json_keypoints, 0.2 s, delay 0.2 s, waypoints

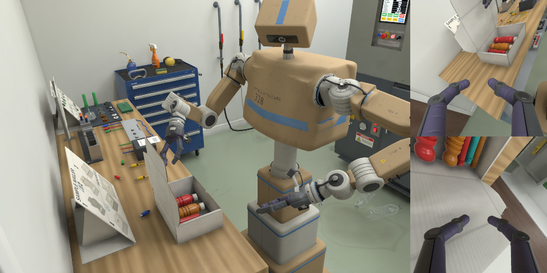R 525 -60 258, 55 62 -56, -41 79 46, 32, tips 0 -25 146, 0 24 147. L 378 299 211, 63 -62 -47, -77 -49 -40, 32, tips 0 25 146, 0 -24 147. Base. Camera 884 895 865, -42 -78 -45, -86 51 -7
{"right": {"points": [458.6, -133.9, 325.9, 535.4, -80.5, 246.3, 513.8, -39.4, 270.2], "thumb": [0.0, -24.8, 146.2], "index": [0.0, 24.1, 146.6]}, "left": {"points": [301.7, 373.5, 266.9, 357.5, 286.5, 200.6, 397.8, 312.2, 221.3], "thumb": [0.0, 24.9, 146.3], "index": [0.0, -23.9, 146.6]}, "base": [0.0, 0.0, 0.000]}

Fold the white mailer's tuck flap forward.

{"right": {"points": [467.2, -143.5, 364.4, 532.5, -77.9, 283.7, 532.0, -46.8, 325.3], "thumb": [0.0, -24.2, 146.7], "index": [0.0, 24.2, 146.6]}, "left": {"points": [335.3, 284.5, 241.0, 366.7, 194.1, 164.0, 412.9, 207.8, 184.4], "index": [0.0, -24.2, 146.7]}, "base": [-0.1, -0.2, 0.000]}
